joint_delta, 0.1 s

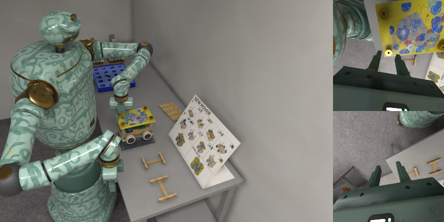R joints 46 75 -42 122 120 -118 66, 373 -368 222, 1 0 -100, -26 97 0, 42. L joints 98 20 -104 128 111 -93 57, 297 41 204, 0 -1 -100, 98 19 0, 38. Torso joints 368. Base. Camera 602 -929 1008, -6 80 -59, 99 12 6

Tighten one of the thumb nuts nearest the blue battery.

L486498492494481503498500 B500500500
